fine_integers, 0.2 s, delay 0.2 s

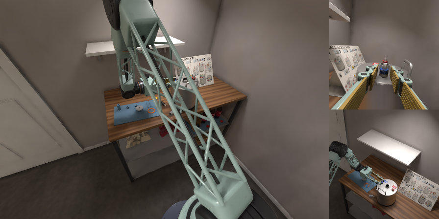R 762 -219 226, 0 -100 -4, -100 0 0, 40. Camera 57 176 658, 69 -31 -66, -41 -91 0
76159,-21932,22606,12362,-12351,11854,3981

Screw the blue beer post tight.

76073,-22332,23654,15309,-15324,9590,3980
